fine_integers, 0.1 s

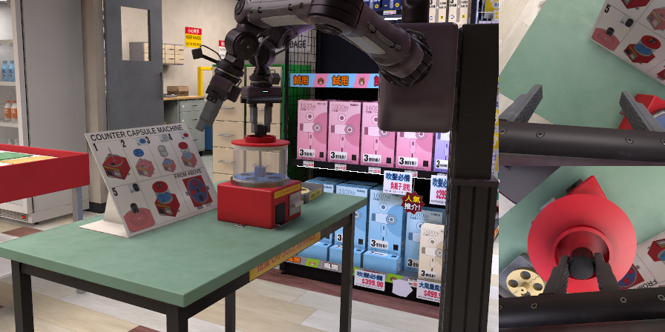R 468 25 268, 0 0 -100, 71 71 0, 33. L 533 309 304, 42 7 -91, 17 -98 0, 106. Base. Camera 66 1577 420, 27 -95 -16, -96 -27 1
46784,2461,26834,12016,28995,-41,3278,53279,30920,30419,-30242,-2646,-6678,10568,0,0,0

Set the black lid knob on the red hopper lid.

46845,2448,25866,12008,28997,-25,2487,53315,30932,30428,-30247,-2649,-6674,10568,-3,10,0
